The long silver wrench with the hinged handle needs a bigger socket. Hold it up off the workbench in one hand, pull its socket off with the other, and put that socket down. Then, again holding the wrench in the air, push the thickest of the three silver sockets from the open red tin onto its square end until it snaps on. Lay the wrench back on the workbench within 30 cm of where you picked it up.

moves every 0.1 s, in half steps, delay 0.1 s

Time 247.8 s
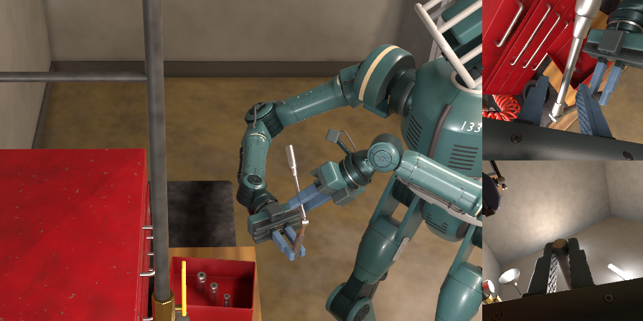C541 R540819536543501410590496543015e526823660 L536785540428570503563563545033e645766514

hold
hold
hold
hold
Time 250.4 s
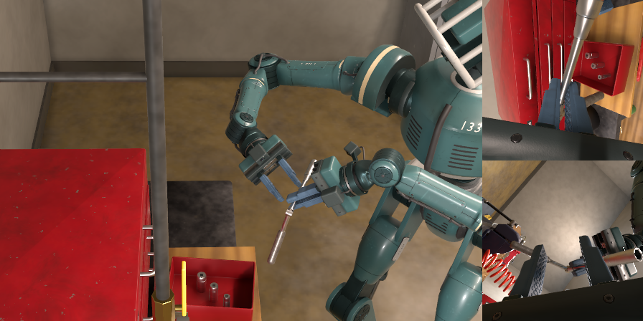C541 R537802571550515414570434529040e526802691 L533786546421558518552580471007e646774512

R531466511529496465500 L492500517467542513500
R535466507529498465500 L494500517465542513500
R531470505525498469500 L495500515469536513500
R524478504520498476500 L497500512477528510500
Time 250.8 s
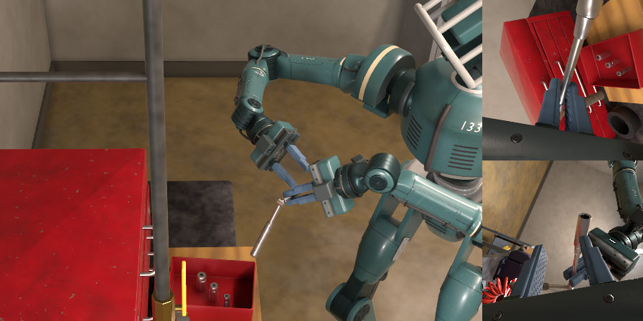C541 R544795573555518418549414514040e525798691 L532787549422556528531573439007e644777512

R514486503513498485500 L497500506486518505500
hold
R502500500500500498500 L500498502
hold
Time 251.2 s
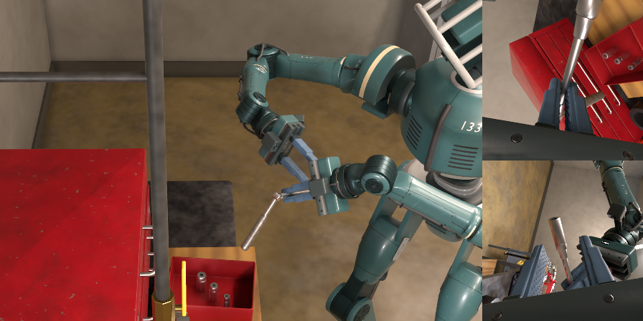C541 R546793573557519420541409507040e524798690 L531787551424556532521568430007e643778513

hold
hold
R509508485
R519516472
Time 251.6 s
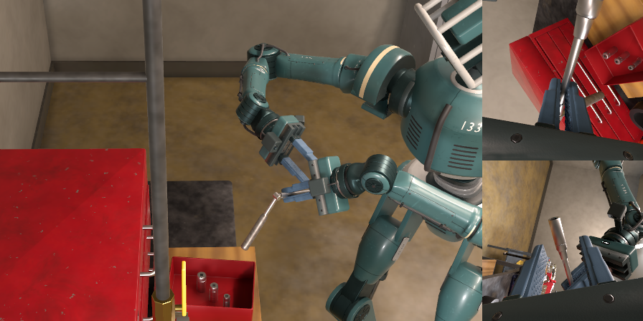C541 R547794572557519420540409508040e524799689 L531787551424556532521568430007e643778513

R526518461502500500500
R528514461
R523510468
R516506478
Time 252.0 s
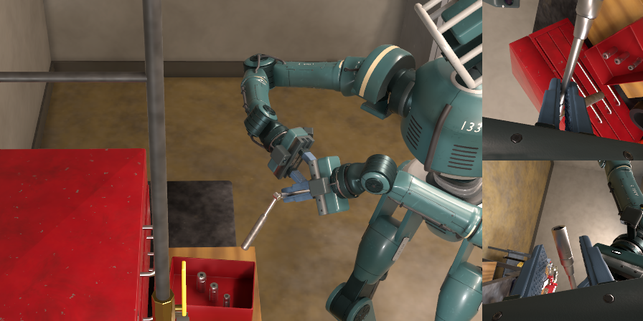C541 R552797565557519420540409507040e522802682 L531787551424556532521568430007e643778513

R507502489500500500500
hold
R500500500
hold
R500500500500500500460
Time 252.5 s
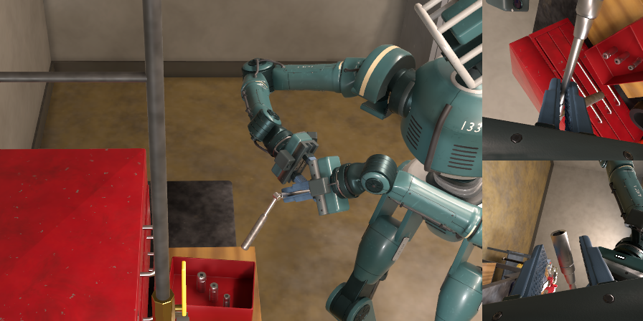C541 R553797563557519420540409507040e521803680 L531787551424556532521568430007e643778513

hold
hold
hold
hold
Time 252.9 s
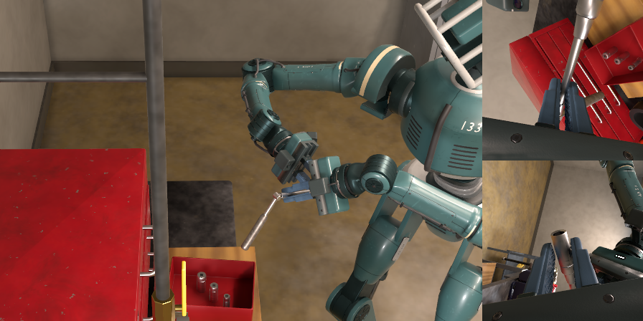C541 R553797563557519420540409507017e521803680 L531787551424556531521568430007e643778513

hold
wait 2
R504502504
R509504507
R511506509
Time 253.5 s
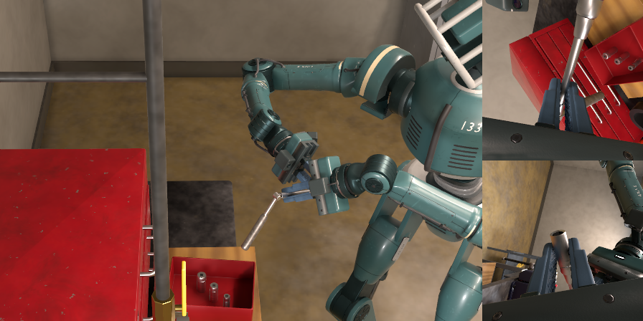C541 R554797563557519420540409507016e522803681 L532787551424557532521568430007e643778513

R513508511
R517510512
R521510514 L497494490
R519510512
